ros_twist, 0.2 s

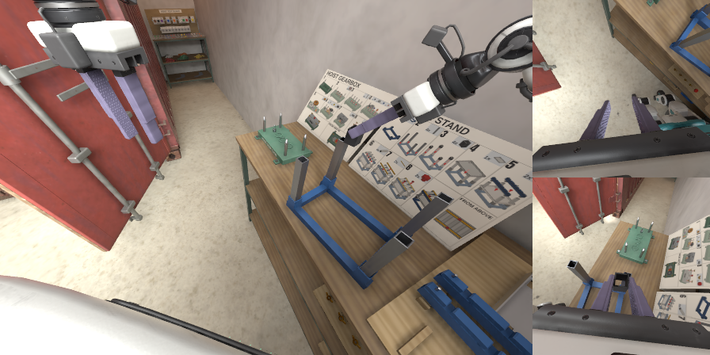R 620 -103 279, 34 53 -78, 82 -57 -3, 32. L 380 341 338, 0 0 -100, 0 -100 0, 50. Base. Head 15 45. Camera 148 22 526, 68 19 -71, 27 -96 0

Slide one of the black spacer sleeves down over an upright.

right_twist: {linear: {x: 0.102, y: 0.056, z: 0.006}, angular: {x: 0.00, y: -0.06, z: -0.30}}
right_gripper: {position: 0.000}
left_twist: {linear: {x: 0.000, y: 0.000, z: 0.000}, angular: {x: 0.00, y: 0.00, z: 0.00}}
left_gripper: {position: 0.050}
cmd_vel: {linear: {x: 0.000, y: 0.000}, angular: {z: 0.00}}
head: {pan: 0.00, tilt: 0.00}
